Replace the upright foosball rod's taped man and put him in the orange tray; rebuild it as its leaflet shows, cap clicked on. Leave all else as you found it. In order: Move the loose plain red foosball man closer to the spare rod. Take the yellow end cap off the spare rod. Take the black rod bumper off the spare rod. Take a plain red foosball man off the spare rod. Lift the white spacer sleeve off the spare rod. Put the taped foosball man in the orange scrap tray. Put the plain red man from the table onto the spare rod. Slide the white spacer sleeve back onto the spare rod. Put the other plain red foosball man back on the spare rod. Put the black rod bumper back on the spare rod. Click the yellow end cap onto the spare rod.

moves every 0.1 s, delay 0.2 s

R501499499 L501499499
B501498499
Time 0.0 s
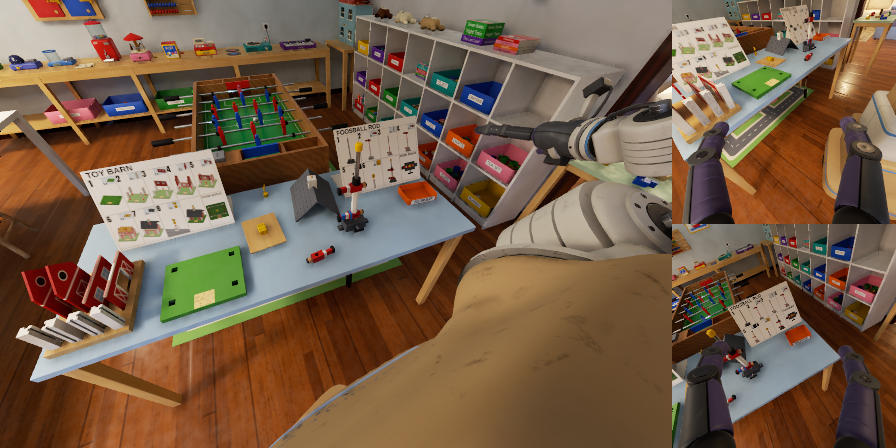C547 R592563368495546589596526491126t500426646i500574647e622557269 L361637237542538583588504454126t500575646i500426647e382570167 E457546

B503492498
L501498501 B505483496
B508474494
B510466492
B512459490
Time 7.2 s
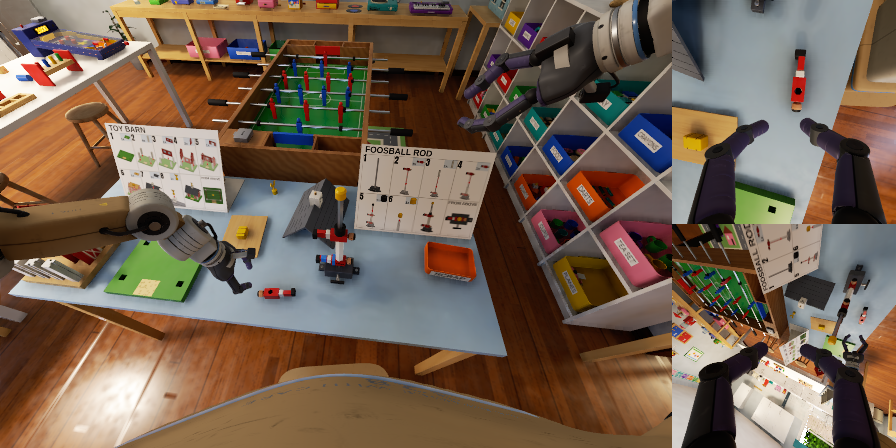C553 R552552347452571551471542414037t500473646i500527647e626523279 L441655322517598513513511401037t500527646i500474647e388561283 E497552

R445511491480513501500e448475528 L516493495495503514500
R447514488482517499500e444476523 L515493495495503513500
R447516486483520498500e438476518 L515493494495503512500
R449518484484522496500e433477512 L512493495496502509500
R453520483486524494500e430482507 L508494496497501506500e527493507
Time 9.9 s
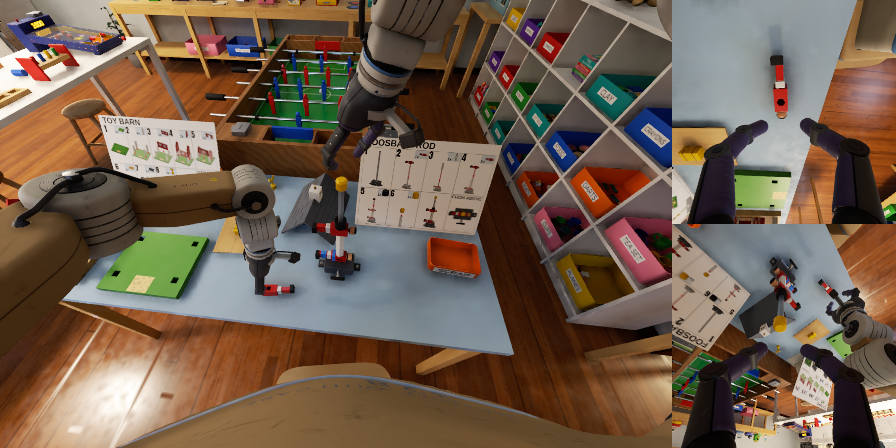C553 R505569336478594526423500437038t500473646i500527647e569508301 L453651318483598499502500400037t500527646i500474647e423562297 E497552

R500499498
hold
hold
hold
R500504500 L500506499
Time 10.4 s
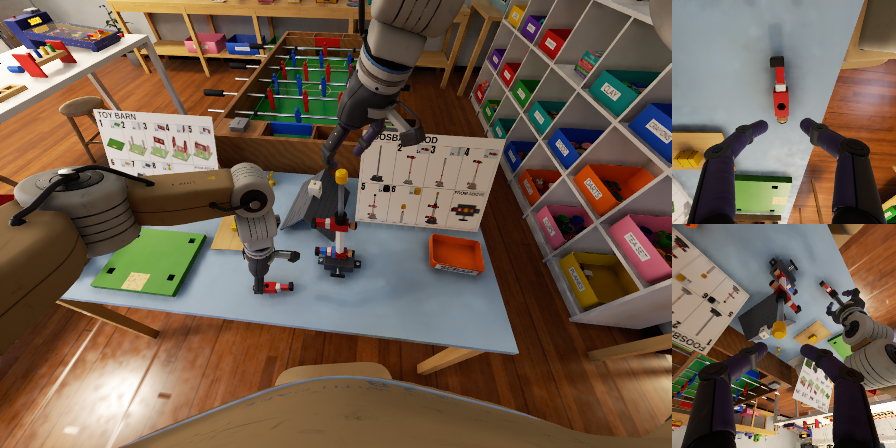C553 R505567335478594526423500437038t500473646i500527647e569506300 L453650318483598500502500400037t500527646i500474647e423560297 E497552

R500510502e500503502 L499513499e506501501
R500518505e500504502 L499522500e510500501
R499522507t500501500i500498500e499505503 L499526501500501500500t500499500i500501500e512506499
R498522507t500505499i500493499e497506503 L498526500t500495499i500507499e510512497
R498518505t500505500i500495500e497504502 L497521500t500495500i500505500
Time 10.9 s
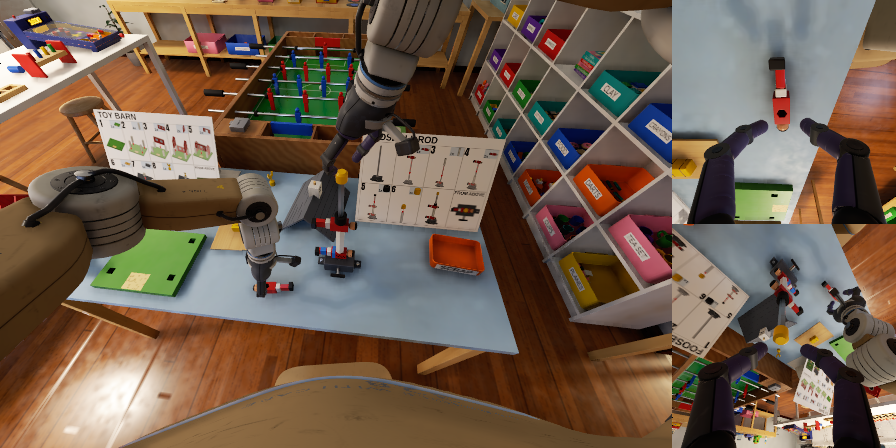C553 R505575338479594526423500437038t500473646i500527647e569508301 L452659318482598499502499400037t500527646i500474647e426562297 E497552

R498514503t500505500i500495500e497505502 L497516499t500495500i500505500
R498510502t500504500i500495500 L498512498t500496500i500504500
R498505500t500505500i500495500 L499506499t500495500i500504500
R500501499t500505500i500495500 Lt500495500i500505500
Rt500505500i500495500 Lt500501500i500504500
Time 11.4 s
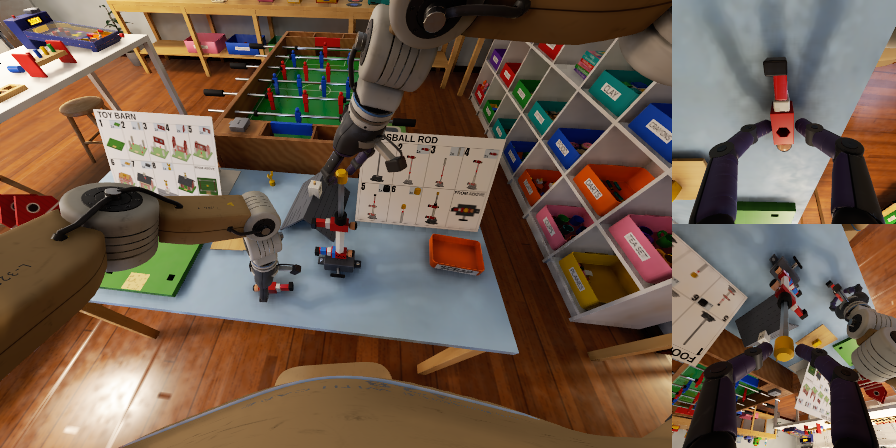C553 R503582340478594526423500437024t500479646i500520647e568510302 L451667319482598499502499400024t500521646i500480646e428566296 E497552

Rt500504499i500493498 Lt500494498i500510497
Rt500515494i500477490 Lt500483492i500525488
Rt500524487i500464479 L500497498t500472486i500536478
Rt500527485i500461476 L500490498t500472486i500537478
R500498498t500528485i500460476 L501482499500502500500t500475488i500534481
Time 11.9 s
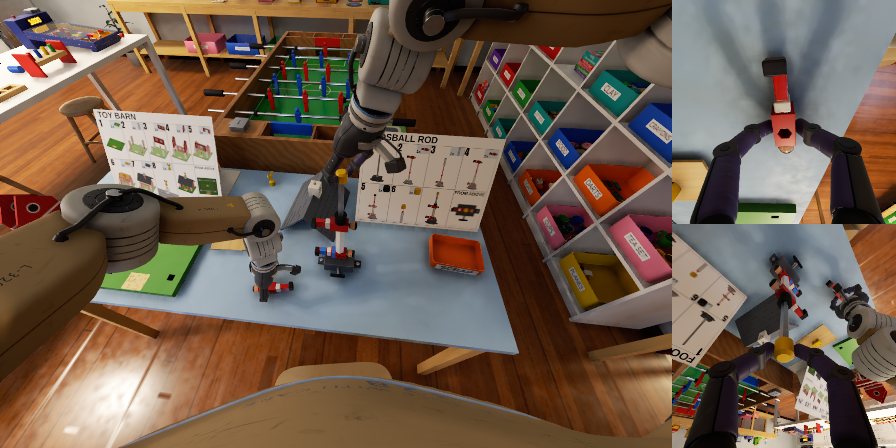C553 R503582340478594526423500437018t500483646i500517646e568510302 L451667319483598499502500400018t500518645i500483646e428566295 E497552

R500495498t500527486 L504478498500507500500t500482492i500526487
R500490498 L507478497500514500500t500488496i500518493
R500483498e497488494 L510484496500518500500i500517494
R501479497e498482491 L511490495500519500500t500488496
R505476493500499500500 L511495496500519500500i500518493
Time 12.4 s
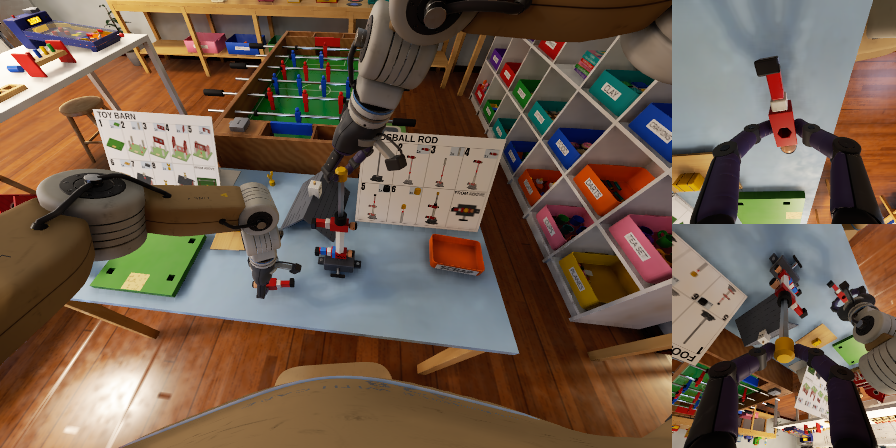C553 R503580340478594526423500437016t500484645i500517646e568509302 L453659318483598502488500401018t500517645i500484646e426561297 E497552

R509477486500498500500 L510497497500519500500
R517491474500497500500 L510498496500519500500
R523508466500495500500 L510499496500519500500
R522527468500494500500 L511499496500520500500
R516542476499494499500 L511498496500520500500
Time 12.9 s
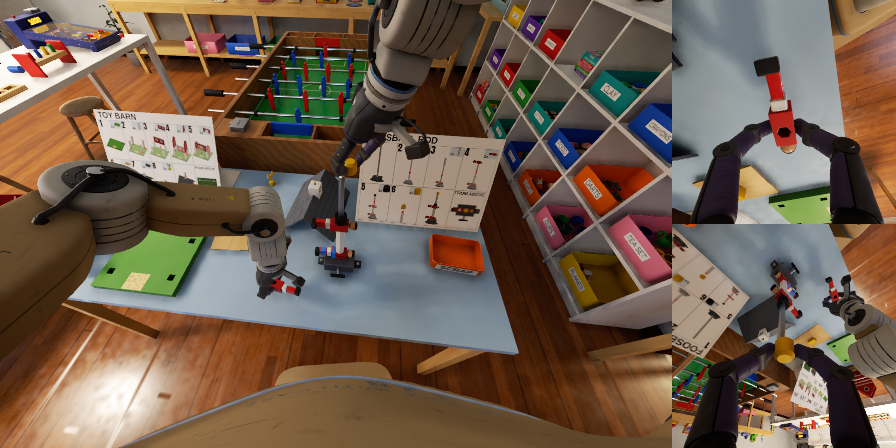C553 R508572333477594526425500434016t500484645i500517646e573502298 L459658317485598508454500411018t500517646i500483646e428559298 E497552

R511549483499495499500e511526511 L510498497500519500500e506494502
R508551486499495500500e509528511 L509499497500519500500
R508551486500495500500e509537513 L510499496500519500500
R508551486500495500500e508540512 L510498495500520500500
R508550487500495500500 L509498496500519500500
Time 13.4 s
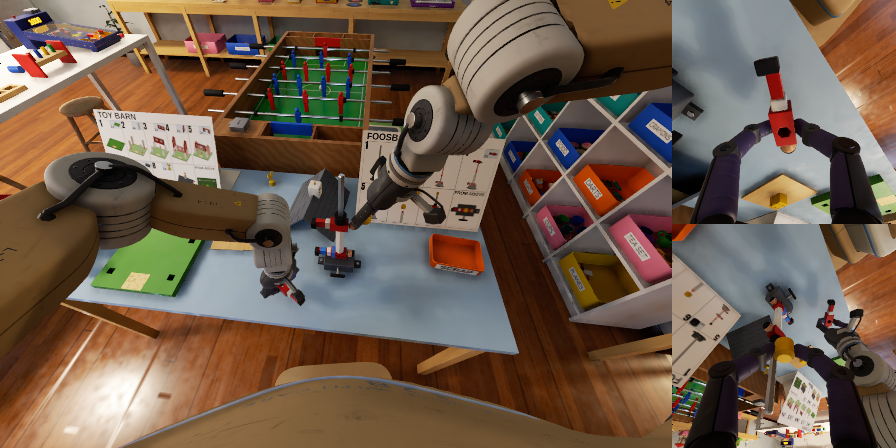C553 R515596323475594523432500427016t500484645i500517646e583513302 L464658316488598513426500433018t500517646i500483646e431557298 E497552

R508549487500495500500 L509498497500519499500
R508549487500495500500 L510499497500519499500
R508549487500495500500 L510499496500519500500
R508550488501495500500 L509499496500519500500
R508551487501495501500e509540496 L510498496500519500500
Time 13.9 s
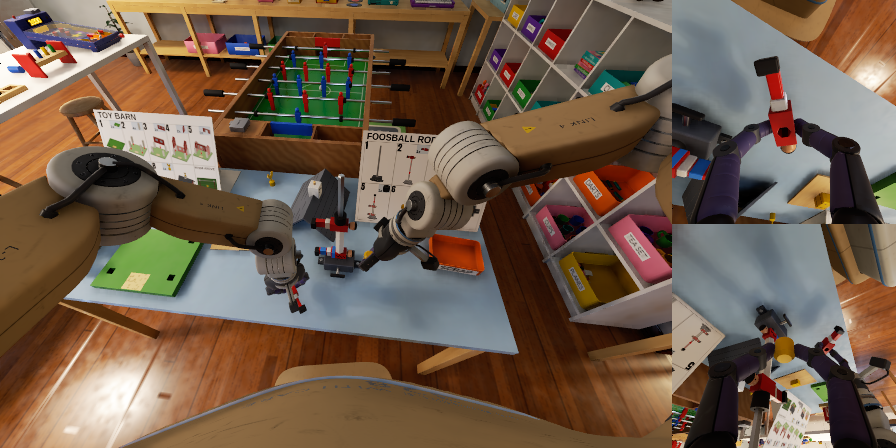C553 R520623316473594520439500421016t500484645i500517646e587533306 L470658314494598516407500463018t500517646i500483646e432555299 E497552

R508549487500495501500e509536494 L509498497500519500500
R508549487500495500500 L509498496500519500500
R507549489501495500500 L509499496500519500500
R506546491501496501500 L510499497500519499500
R504540494 L510499497500520500500e505493501
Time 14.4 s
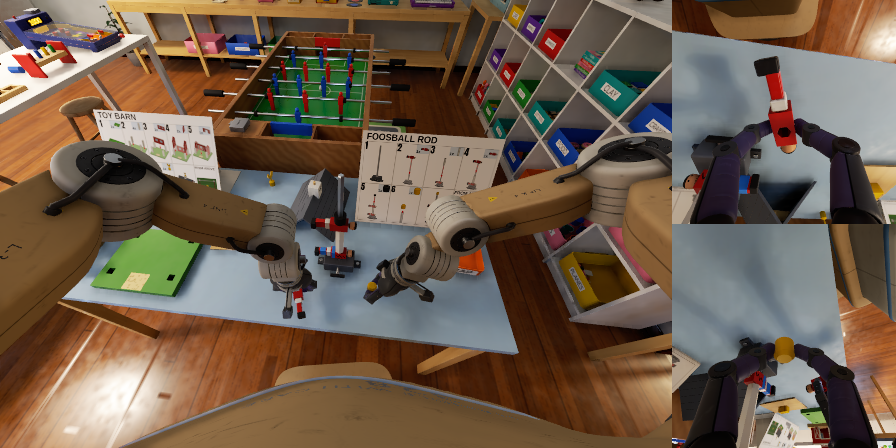C553 R524650310472594518447500415016t500484645i500517646e590554304 L475657313499598517400500498018t500517646i500483646e434554299 E497552

R501530497 L509498497500519500500
R499520499 L509498497500519500500
R499510499t500521491i500468484 L509499496500519499500e498505499
R499504499t500507497i500488496 L509499497500519499500e498505499
Rt500499500i500501500 L509499497500519500500
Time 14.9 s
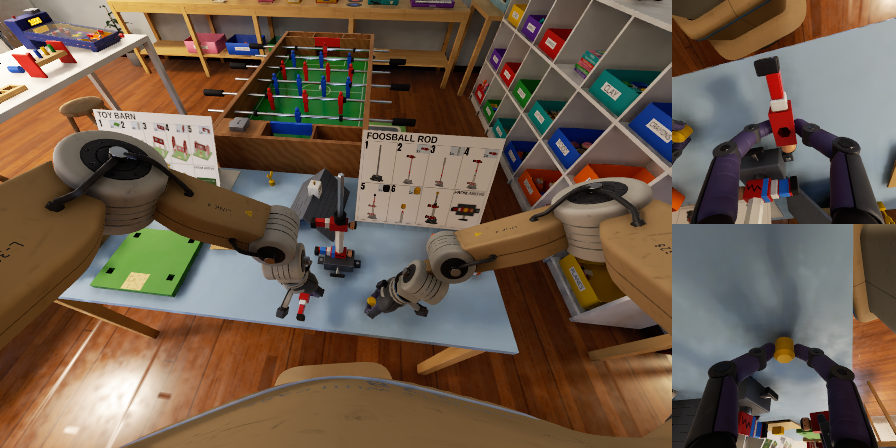C553 R525667308470594517449500414016t500484645i500517646e591567300 L481657312505598516406500533018t500517646i500483646e437551299 E497552

Rt500497500i500503500 L509498497500519500500
R500497500t500496500i500505500 L509498497500519500500e502501500
R501489499t500491500i500510500 L510498497500520500500e500506499
R502480498 L509499496500519500500
R502470499500499499500i500506500e505478507 L509498497500519499500t500487494i500520491e501504499
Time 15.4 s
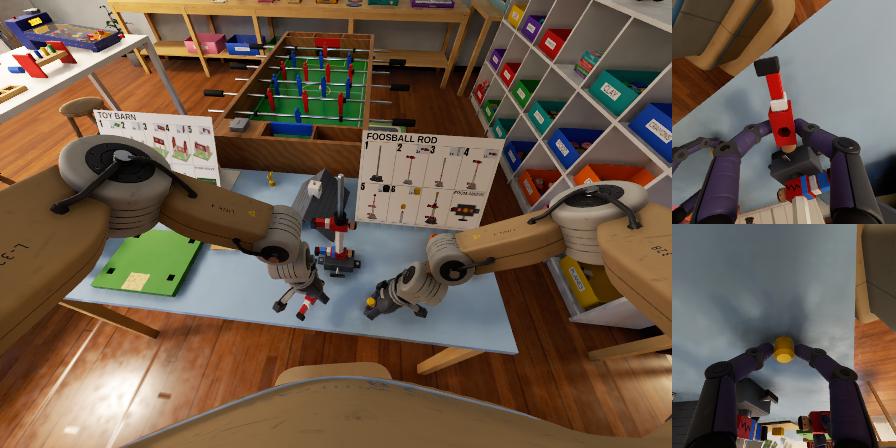C553 R525668308470594518449500414025t500479646i500520646e591568300 L486657311511599513423500564018t500517646i500483646e437552299 E497552

R501463502500498500500i500502500e505473508 L509499496500519499500t500485494i500522490e502505499
R498457512500494501500e506467508 L509502497500520500500
R494455522500490502500e505465507 L509506497501518500500t500484493i500524489e507507497
R492455530501488502500 L506514498501513500500e503518495
R490455534501487503500 L503521498500507499500t500483492i500526487e503524494
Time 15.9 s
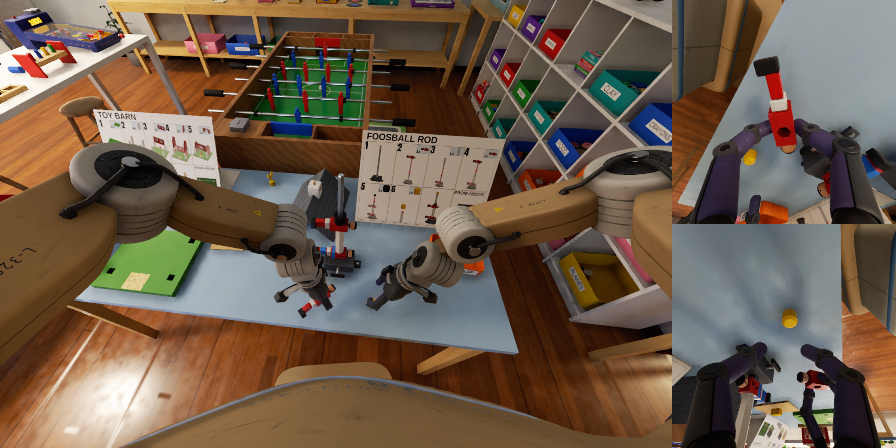C553 R525650311468593516454500411039t500472646i500527647e594557303 L492658309515599508451500587017t500517645i500483646e439554299 E497552

R489455536501486503500 L500519498t500481492i500528486e501522494
R489455536501485503500 L500512499t500485494i500523490e499516495
R489455535501486503500 L499505500t500495498i500508497
R490459532501488503500 L499501499t500501500i500499500
R491466526501490502500 Lt500503500i500497500
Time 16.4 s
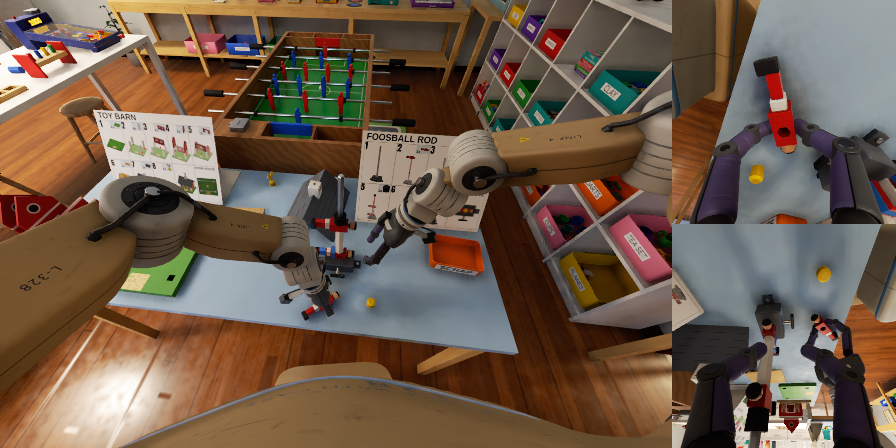C553 R520628329460591509477500403039t500472646i500527647e594540304 L493667309516598507459501591017t500517645i500483646e440564296 E497552

R493477516501493501500 L499498498t500505500i500495500
R497488507 Lt500509500i500491500
R499496501500499500500
Li500495500
hold
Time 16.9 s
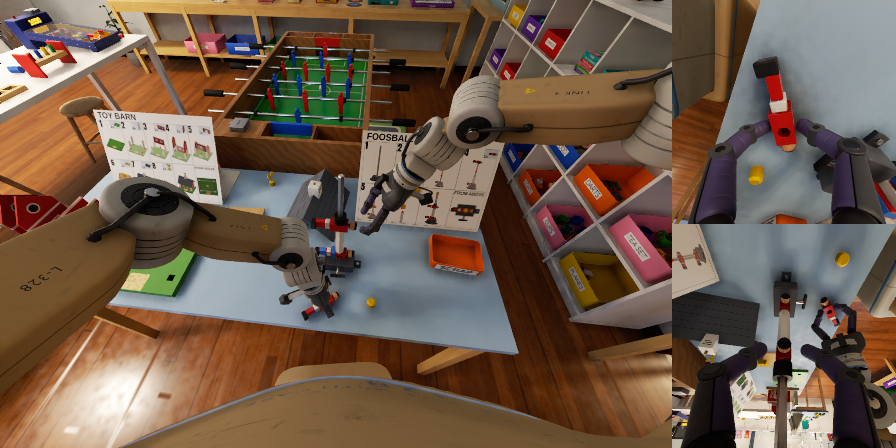C553 R517615339457590505490500400039t500472646i500527647e590532305 L493667309516598507459500591032t500525646i500476646e440564296 E497552

hold
hold
hold
R499499499
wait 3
R508498497 L498490499
R519496496 L497480498
R535494495 L496470498
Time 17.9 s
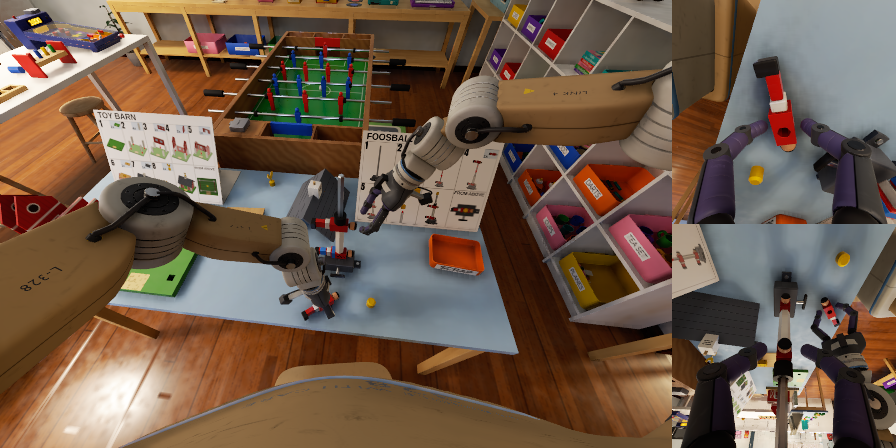C553 R517616339457590504490500400039t500472646i500527647e590532305 L493667309516598507459500591038t500528646i500473646e440564296 E497552

R545493495 L496463499500499500500t500503500i500497500
R540494495 L496456505501498498500
R527495495 L497451511502497496500
R512497497 L497448515503496494500e480466505
Re499498500 L497446518504495493500
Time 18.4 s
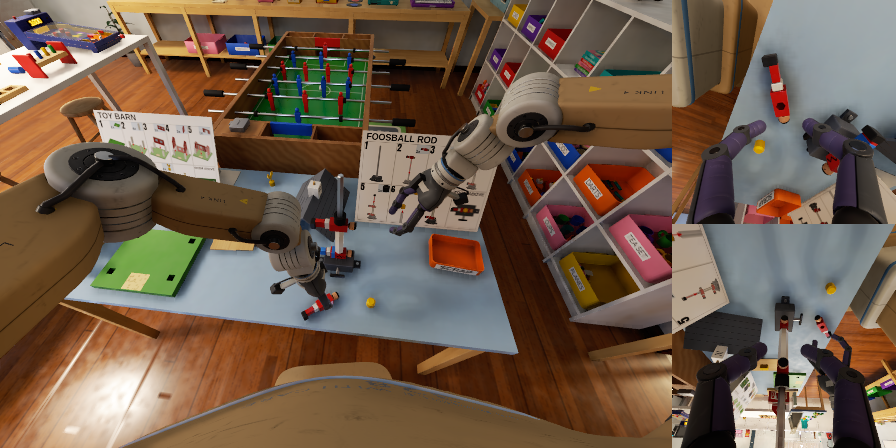C553 R535613338456590505490501400039t500472646i500527647e604531300 L491649310518598509457500590043t500530646i500471646e433554299 E497552

L498448519503494493500
R499498499 L499449521503495493500
L499453526504495493500
L500456531504495493500
L507469532503496494500
